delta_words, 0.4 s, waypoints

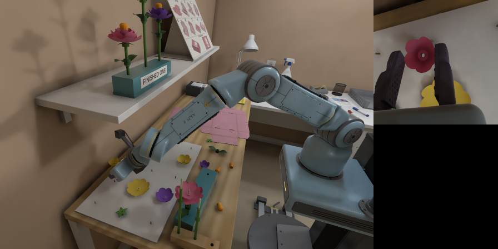R -195 467 504, -66 71 26, 37 0 93, 36. Base. Camera 535, 3 50 87, 100 -6 0

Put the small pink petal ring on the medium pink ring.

R right 57 up 36 near 58 tipaway 1 ccw 28 tipright 1 close 1
